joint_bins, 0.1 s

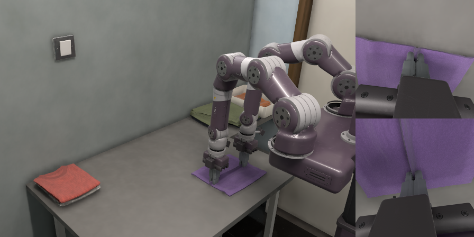R joints -15 51 44 79 1 6 -74, 388 -99 796, 0 0 -100, 100 -3 0, 4. L joints -16 60 27 90 -1 3 105, 397 95 796, 1 0 -100, 100 -2 1, 5. Torso joints 812. Base. Camera -354 1119 1667, 62 -66 -43, -72 -69 2

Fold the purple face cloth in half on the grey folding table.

128 128 128 128 128 128 128 0 128 128 128 128 128 128 128 17 128 128 128 128
